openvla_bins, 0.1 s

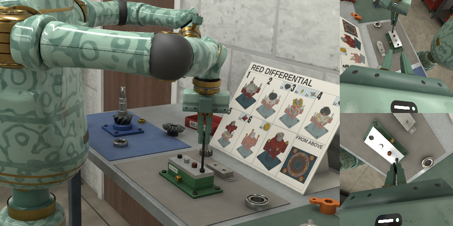R 85 63 1255, -3 96 27, 100 5 -6, 6. L 57 -115 1453, -2 82 -57, -100 -3 -1, 22. Base. Camera 540, 3 -96 -27

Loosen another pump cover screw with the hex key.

127 128 127 129 87 115 1 128 128 128 128 128 128 51 128 128 128
